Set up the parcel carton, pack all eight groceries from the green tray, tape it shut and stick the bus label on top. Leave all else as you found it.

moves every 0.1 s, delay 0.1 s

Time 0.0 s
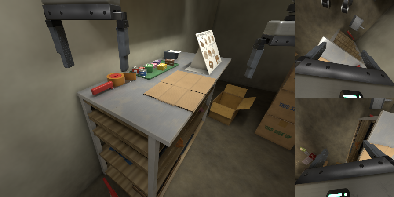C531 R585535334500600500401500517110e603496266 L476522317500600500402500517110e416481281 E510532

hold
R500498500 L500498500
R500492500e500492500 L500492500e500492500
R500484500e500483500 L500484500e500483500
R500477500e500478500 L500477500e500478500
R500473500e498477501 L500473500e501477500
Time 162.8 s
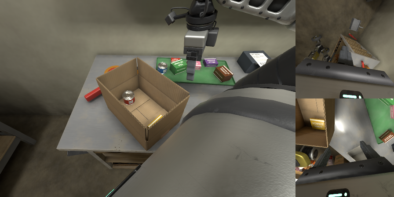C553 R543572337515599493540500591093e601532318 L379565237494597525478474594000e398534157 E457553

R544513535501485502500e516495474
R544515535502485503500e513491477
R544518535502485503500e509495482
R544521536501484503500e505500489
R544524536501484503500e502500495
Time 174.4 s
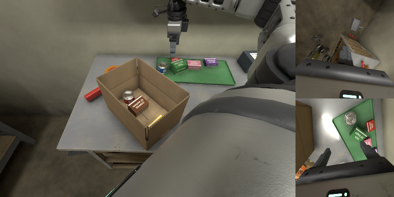C553 R533588386511599495534501594093e579530338 L379564237494597525478474594000e398533156 E457553

R517527521500532498500
R517528521500531499500
R516528520500529499500
R512523516500522499500
R508516510500515500500
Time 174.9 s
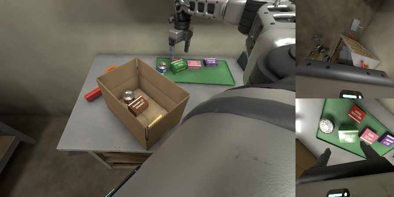C553 R542603397509599488581500559093e571535341 L379565237494597525478474594000e398533156 E457553

R504508505500508500500
hold
hold
hold
R500508500
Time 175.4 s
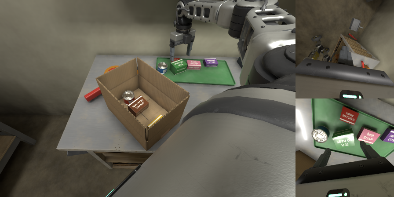C553 R545608400507599486589500546093e567537342 L379565237494597525478474594000e398533156 E457553

R500517500
R500522499
R500523499
R500520500
R500514500
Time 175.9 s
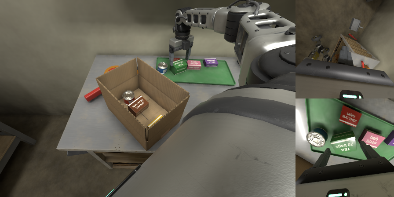C553 R545616399507599486589500547093e565540343 L379565237494597525478474594000e398533156 E457553

R500507500
hold
hold
R500499500500500500460
R500499500500500500460
R500500500500500500460
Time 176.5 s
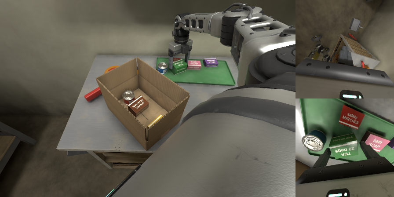C553 R545620399507599486588500547093e563542343 L379565237494597525478474594000e398533156 E457553

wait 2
R500500500500500500460
R500500500500500500490
R500500500500500500490
R500500500500500500490
hold
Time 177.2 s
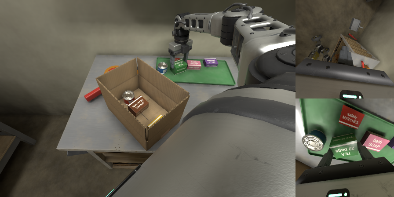C553 R545620399507599486588500547073e563542343 L379565237494597525478474594000e398533156 E457553

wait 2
R500492500
R500481500
R499465498
R497451494500499500500
R491442485500498500500
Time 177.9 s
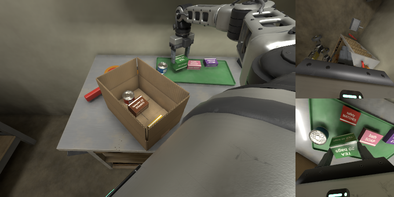C553 R544609399507599486588500547073e567539342 L379565237494597525478474594000e398533156 E457553

R486440474499497500500
R482445467499497500500
R480451464499497500500
R480457463499496500500
R480463463499496500500
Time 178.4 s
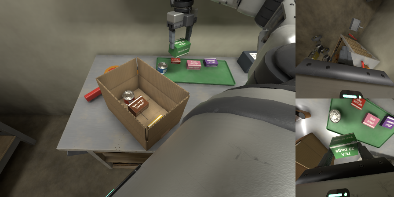C553 R536579383508599488586499552073e579529337 L379565237494597525478474594000e398534157 E457553

R479469463499496500500
R479475463499496500500
R479481463499496500500e500494500 Le500500499
R479486463498496500500
R479491463498496500500
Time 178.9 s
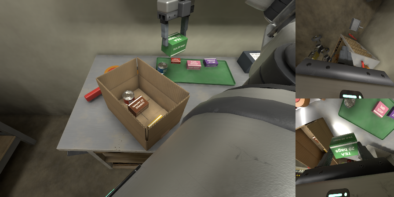C553 R525565363509599488581499558073e582526336 L379565237494597525478474594000e398534156 E457553

R478496463499496501500
R479499463499496501500
R479500463499496500500
R479500463499496500500
R479500463499496500500
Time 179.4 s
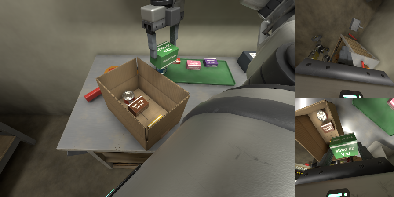C553 R514563343510599488577500564073e579526338 L379565237494597525478474594000e398534157 E457553

R480500464500496500500e483494508
R480501465500497500500
R482507468499497500500
R485516474499497500500
R492531484
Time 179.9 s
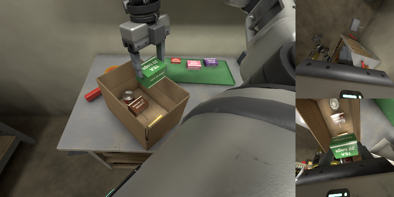C553 R504565325511599489572499569073e569524342 L379565237494597525478474594000e398534157 E457553

R497544494
R499552499
R500554500
R500553500
R500551500
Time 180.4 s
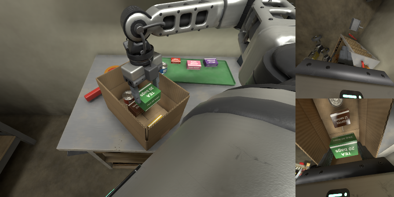C553 R502591321512599488572500570073e566532343 L379565237494597525478474594000e398534157 E457553

R500546501e497513500
R500541501e496512500
R500535500e496511500
R500528500
R500519500
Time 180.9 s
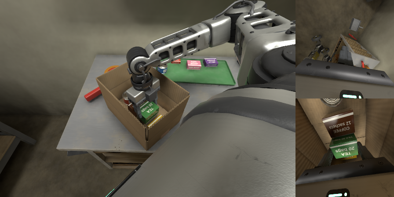C553 R502614322511599488572500570073e564540343 L379564237494597525478474594000e398534157 E457553

R500511500
R500506500
R500504500
hold
hold
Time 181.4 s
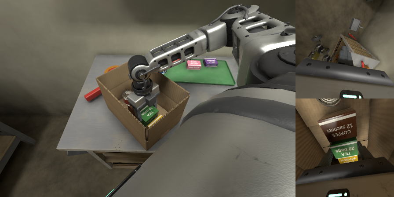C553 R502619322511599489572500570073e563542343 L379564237494597525478474594000e398534157 E457553

R500500500500500501517
hold
hold
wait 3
R500490500
R500477500
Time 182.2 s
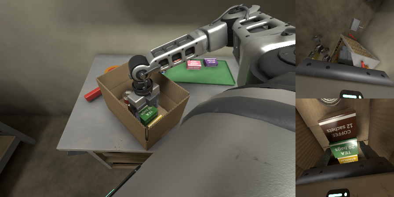C553 R502619322510599489572501570090e564542343 L379564237494597525478474594000e398534157 E457553

R500461500
R500449500
R500443500
R500441500500500499503
R502442502e502478501
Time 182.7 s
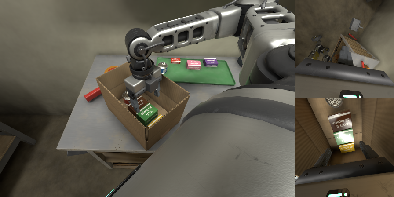C553 R502597322510599489572501570090e567535343 L379564237494597525478474594000e398534157 E457553

R505446506500501500500
R514459517501505501500
R523475529501508501500
R529488537502510501500
R531496541503512502500
